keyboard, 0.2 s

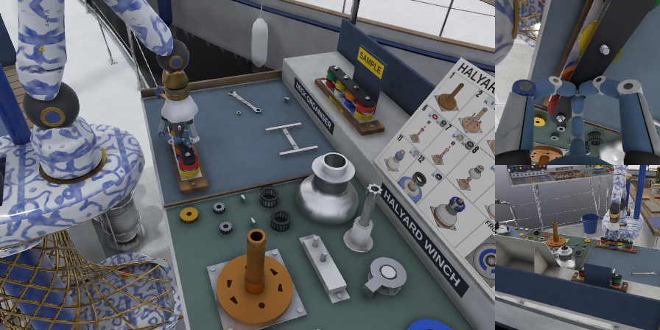R -168 645 826, 0 100 0, 97 0 25, 7, tips 0 -12 131, 10 5 131, -10 6 131. Base. Camera 1577, 1 66 75, 100 -1 0

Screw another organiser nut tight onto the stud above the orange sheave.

> e25 x7
